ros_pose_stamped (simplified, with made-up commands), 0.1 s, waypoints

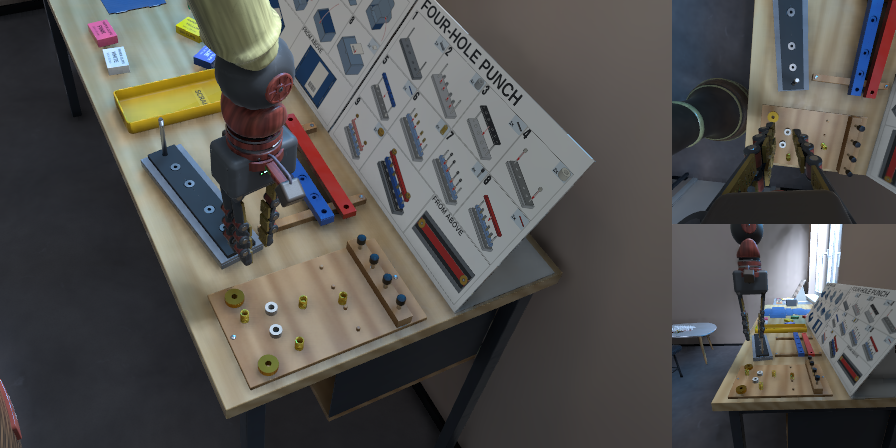R 534 130 134, 0 1 -100, 100 10 0, 27. Camera 264 -408 869, 39 52 -76, 85 -51 9
pose: {position: {x: 0.5342, y: 0.1302, z: 0.1342}, orientation: {x: -0.672, y: -0.740, z: -0.003, w: 0.004}}
gripper: {position: 0.0272}

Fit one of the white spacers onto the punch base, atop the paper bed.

pose: {position: {x: 0.5291, y: 0.0632, z: 0.0742}, orientation: {x: -0.671, y: -0.742, z: 0.000, w: -0.001}}
